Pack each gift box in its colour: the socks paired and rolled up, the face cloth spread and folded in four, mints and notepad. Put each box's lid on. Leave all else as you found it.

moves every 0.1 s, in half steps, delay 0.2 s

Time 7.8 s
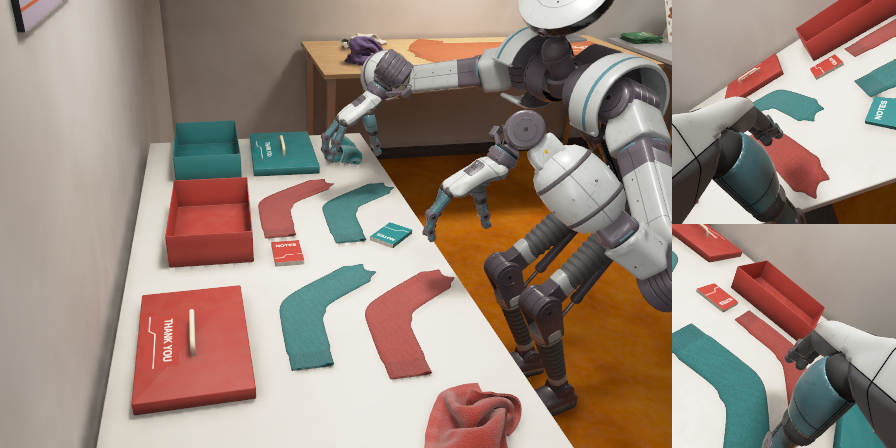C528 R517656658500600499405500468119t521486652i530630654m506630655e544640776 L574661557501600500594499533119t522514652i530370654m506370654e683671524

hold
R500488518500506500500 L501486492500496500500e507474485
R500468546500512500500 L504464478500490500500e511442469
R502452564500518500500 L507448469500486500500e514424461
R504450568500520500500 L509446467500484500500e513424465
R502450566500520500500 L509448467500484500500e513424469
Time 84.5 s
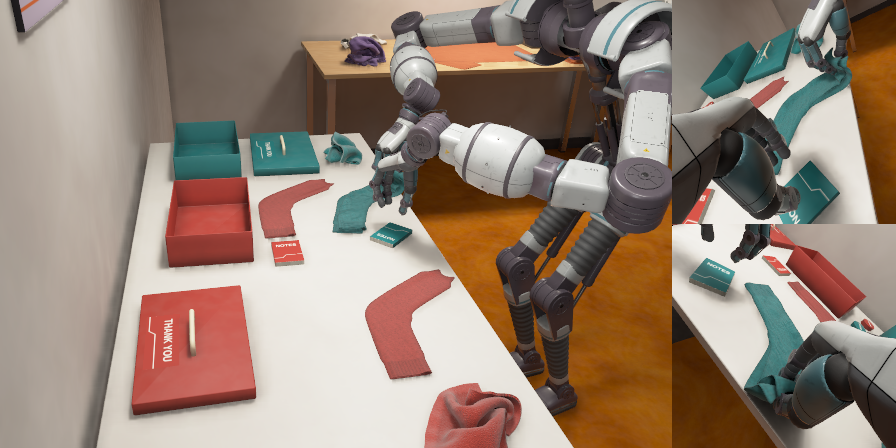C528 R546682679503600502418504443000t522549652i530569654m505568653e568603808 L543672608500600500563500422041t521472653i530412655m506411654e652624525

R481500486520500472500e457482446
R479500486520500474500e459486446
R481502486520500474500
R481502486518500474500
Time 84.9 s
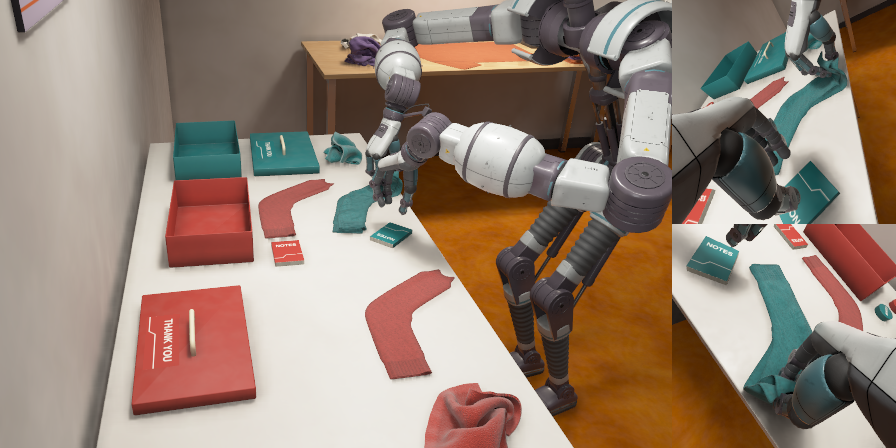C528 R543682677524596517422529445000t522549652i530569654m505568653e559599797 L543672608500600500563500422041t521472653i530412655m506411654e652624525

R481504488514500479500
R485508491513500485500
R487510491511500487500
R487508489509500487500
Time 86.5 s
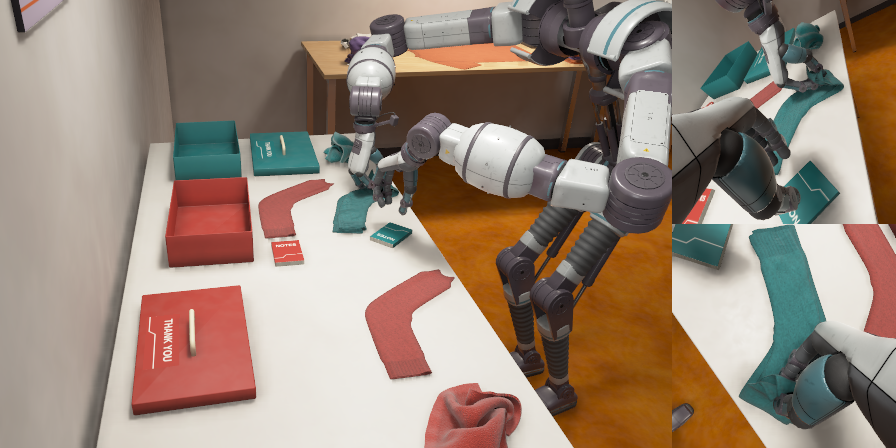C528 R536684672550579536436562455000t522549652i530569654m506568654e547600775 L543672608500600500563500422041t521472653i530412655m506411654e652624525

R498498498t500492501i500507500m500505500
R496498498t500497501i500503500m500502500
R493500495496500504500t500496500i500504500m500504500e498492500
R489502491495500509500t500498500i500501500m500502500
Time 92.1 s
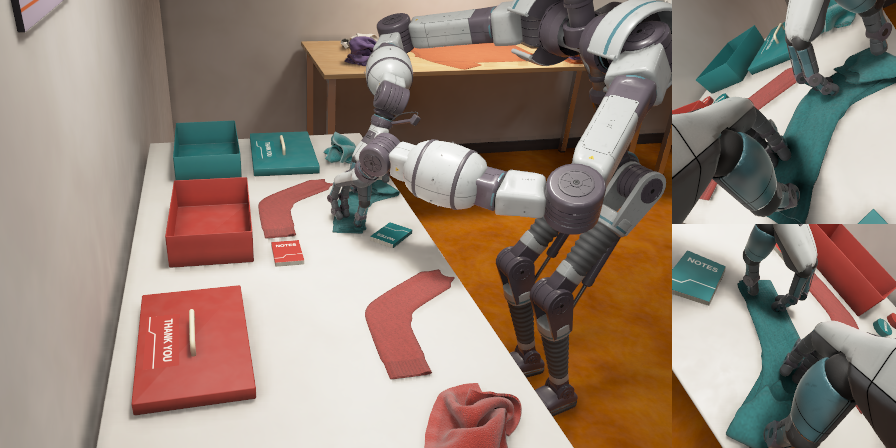C528 R532684667517598512420521444068t521514653i530602655m505602654e554602788 L516689622499600501566501425035t521469653i530414655m506414655e629636544

R511504509
R513502509
R515500509i499500500m501501500
R513502511
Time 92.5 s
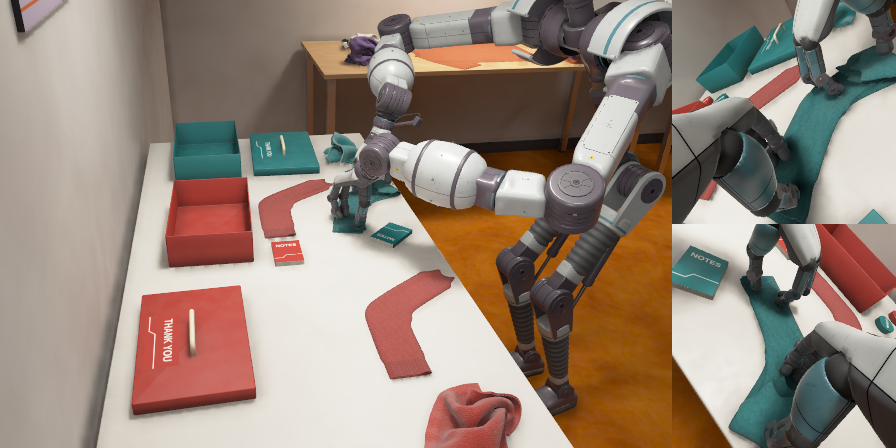C528 R534685668517598512420521444068t521514653i530602655m505602654e555602790 L516689622499600501566501425035t521469653i530414655m506414655e629636544

R513502511
R513502509
R513500509i500499500 Lt500502500
R513500509m500499500
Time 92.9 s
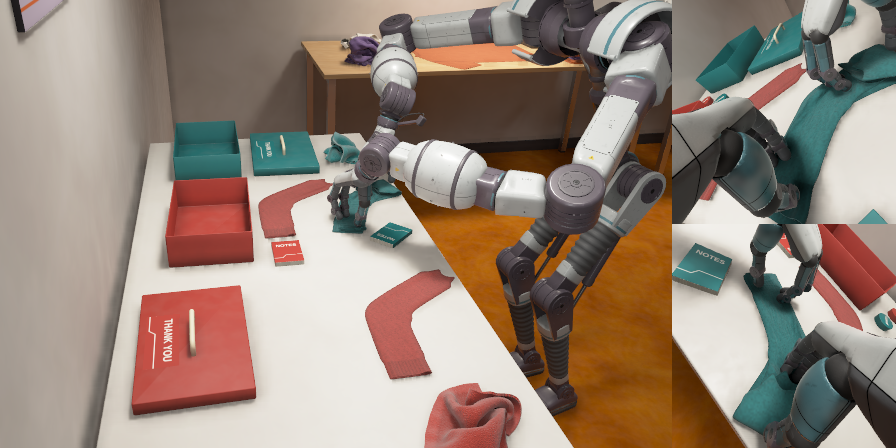C528 R537685670517598511420520444070t521513653i529603655m506603654e556603792 L516689622499600501566501425035t521469653i530414655m506414655e629636544

R513502509
Ri500498500
Ri500497500
Rm499499500
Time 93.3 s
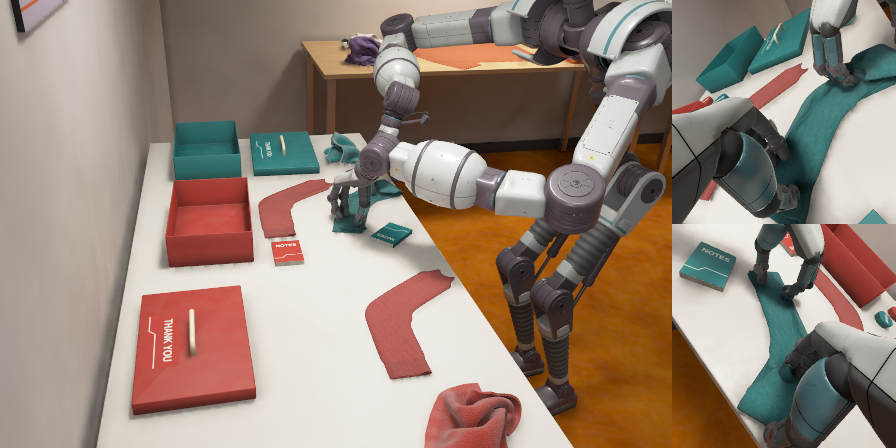C528 R540685672517598512420520444070t521513653i530604655m506603654e558603794 L516689622499600501566501425035t521470653i530414655m506414655e629636544

Ri500496500
hold
R500500502i500496500
R502496502i500496500
R504494504 Lm499501500
R507496505
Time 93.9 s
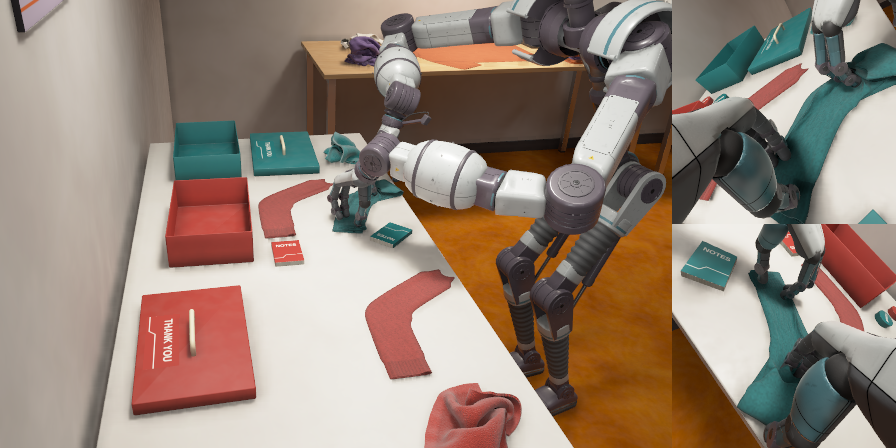C528 R540685672517598512420521444069t521513653i530603655m505602654e558603794 L516689622499600501566501425035t522470653i530414655m506414655e629636544

R509498507i499496500
R511500509
R513500509 Lt499502501m501499500
R513500509e503492506
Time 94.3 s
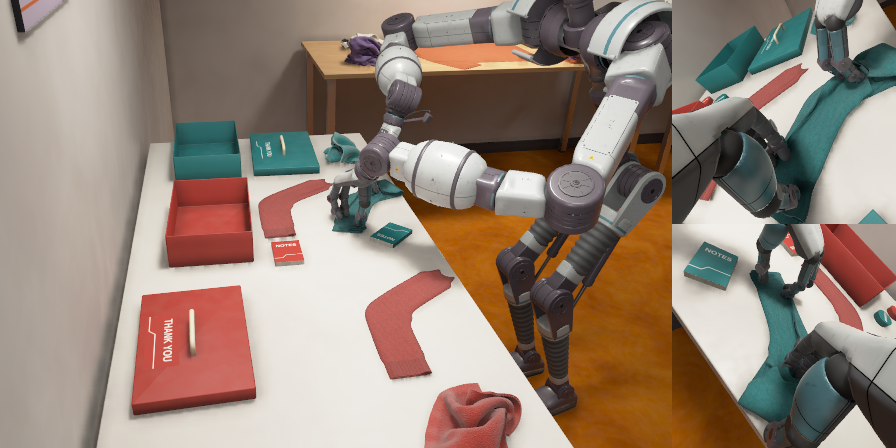C528 R542684673517598512420521444069t521513653i530603655m505602654e559602795 L516689622499600501566501425035t522470653i530414655m505415655e629636544

R513500511
R513500511 Li500501499
R513502511i499495499 Lt498503500
R511502509
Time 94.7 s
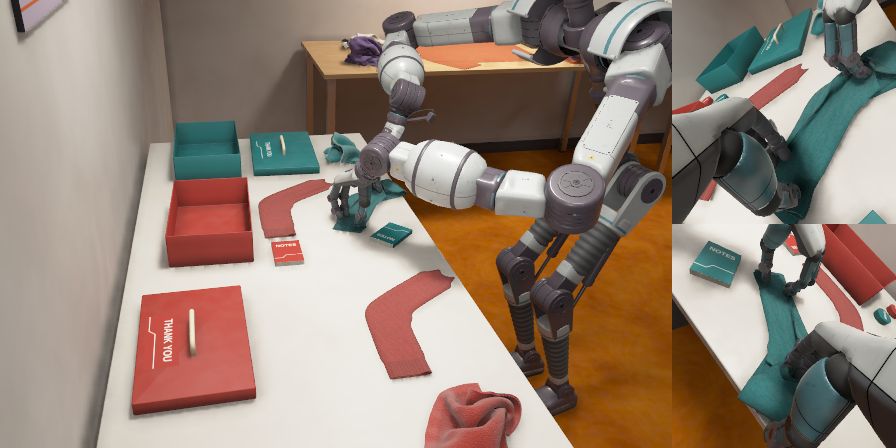C528 R544684675517598511420520444069t521513653i530603655m505602654e559601797 L516689622499600501566501425035t523469654i530414655m506414655e629636544

R511500509 Lt497504500i500499501
Ri499495500 Lt496504500i500499501
R502500504
Ri499494500
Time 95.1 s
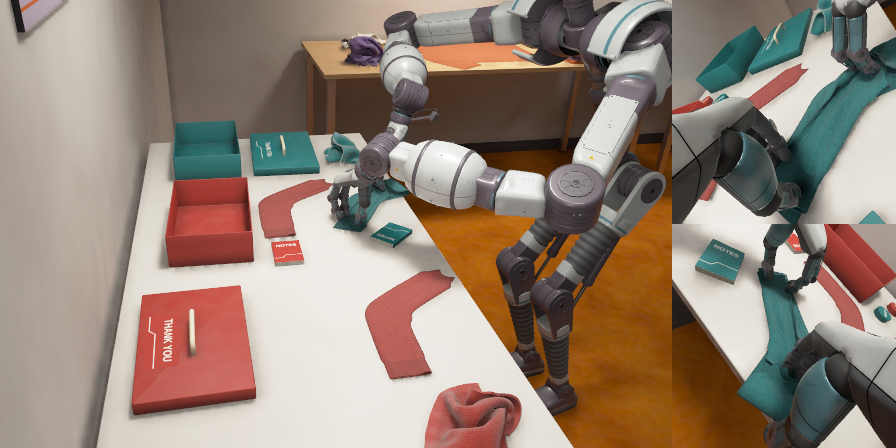C528 R547684677517598511420521443069t521513653i530603654m505602654e561601799 L516689622499600501566501425034t523469653i530415654m506414655e629636544

Lt495504500
Ri499493500 Lt495505500
hold
Lt495505501
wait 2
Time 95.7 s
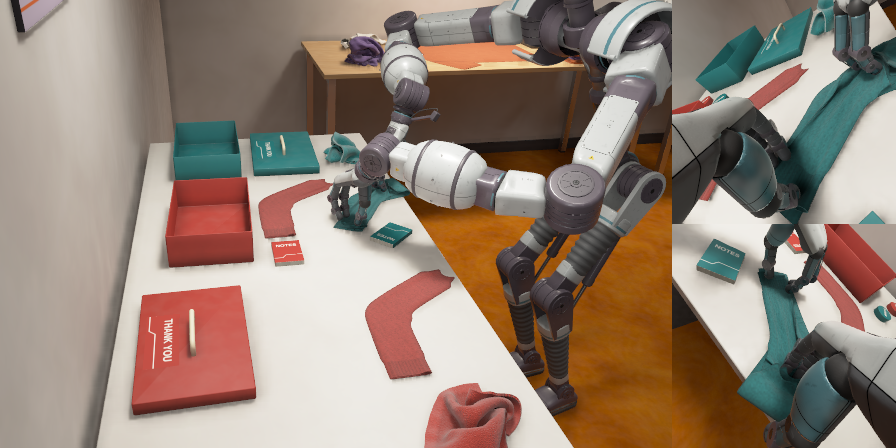C528 R547684677517598511420521443069t521513653i530602655m505602654e561601799 L516689622499600501566501425035t522470653i530415655m506414655e629636544

hold
R496500498
R489500495
R487500493
R487500493
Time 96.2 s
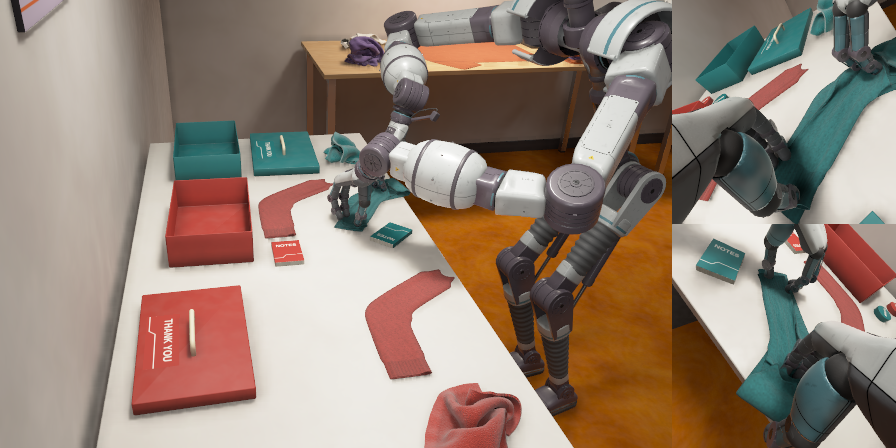C528 R547684677517598512420521443068t521513653i530601655m505602654e561601799 L516689622499600501566501425035t521470653i530415655m506414655e629636544

R487500491i500497499
R489498491i500498500
R489488493i500499500 Lt497503500
R489480493i499500500 L500502498
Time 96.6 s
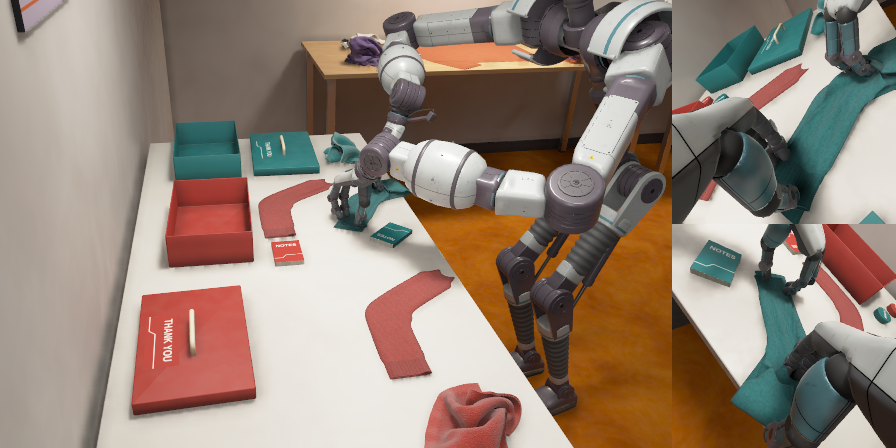C528 R544684675517598512420521444067t521513653i530599654m505602654e560602797 L516689622499600501566501425036t520470654i530415655m506414655e629636544

R489476493i499500500 L500488498t498503500
R489476493500500502500i500501500 L500474498
R496480498493500511500 L498464498t501500500e497480490
R506488503486500521500i501502500 L504466498t502498500i500499500
